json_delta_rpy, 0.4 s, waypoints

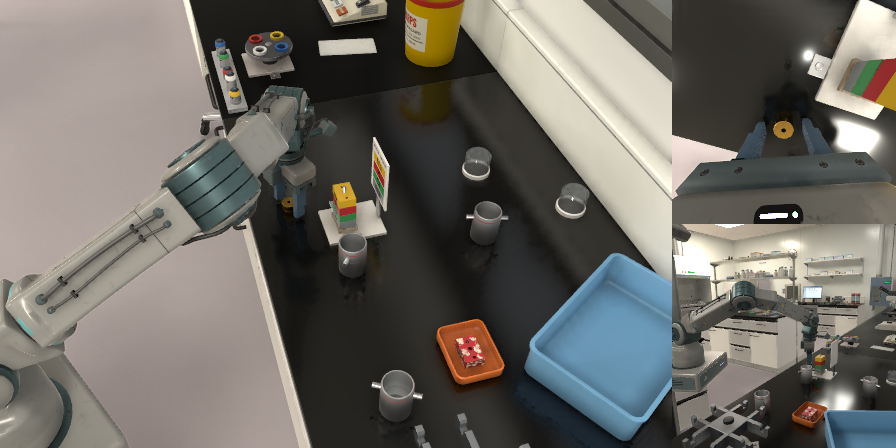R 651 103 20, -1 3 -100, -5 -100 -3, 52. Camera 95 -659 937, 46 52 -72, 74 -67 -1

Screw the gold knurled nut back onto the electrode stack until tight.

{"arm": {"position": {"x": -0.7, "y": -0.1, "z": -0.6}, "grip": 0.00}}
